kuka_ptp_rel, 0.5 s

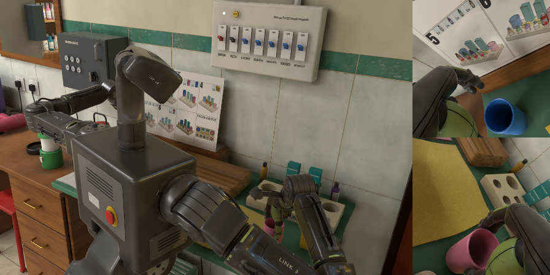R joints 31 61 -26 135 74 -76 6, 360 -187 930, 0 0 -100, 64 77 0, 49, tips 15 14 124, 24 77 126, 7 78 125, -10 41 56, -22 41 52. L joints 93 100 -85 96 75 -64 26, 391 609 985, 0 0 -100, -89 -45 0, 83, tips 15 2 125, 24 -96 125, 6 -96 125, -10 -40 66, -21 -39 60. Torso joints 385. Base. Camera -384 -651 1559, 65 66 -39, 72 -69 4

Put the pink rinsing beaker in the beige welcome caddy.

R: PTP_REL {A1 3.92, A2 -0.55, A3 0.57, A4 -0.67, A5 2.89, A6 -2.86, A7 0.58}
R: GRIP(34.6)
R: SET_ring({ring_x -0.1, ring_y 2.1, ring_z -1.2})
R: SET_little({little_x -0.6, little_y 1.7, little_z -1.6})
